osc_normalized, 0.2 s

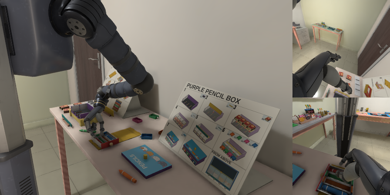R 240 -106 52, -25 -49 -84, -88 48 -2, 10, tips 15 29 124, 15 64 126, 6 44 74, -10 40 65, -22 39 59. L 439 258 398, 74 7 -67, 9 -100 0, 96, tips 15 12 123, 21 -106 124, 4 -106 125, -13 -107 122, -28 -104 102. Base. Camera -479 -678 506, 87 39 -29, 41 -91 0

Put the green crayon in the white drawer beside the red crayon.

[0.003, 0.003, 0.027, 0.000, -0.001, -0.034, 0.77, 0.000, -0.013, 0.000, 0.001, 0.014, -0.001, 0.000, 0.000, 0.000, 0.000, 0.000, 0.000, 0.000, 0.000, 0.000, 0.000, 0.000, 0.000, 0.000, 0.000, 0.000, -1.00, 0.000, 0.000, 0.000, 0.000, 0.000, 0.000, 0.000, 0.000, 0.000, 0.000, 0.000, 0.000, 0.000, 0.000, 0.000, 0.000, 0.000, 0.000]
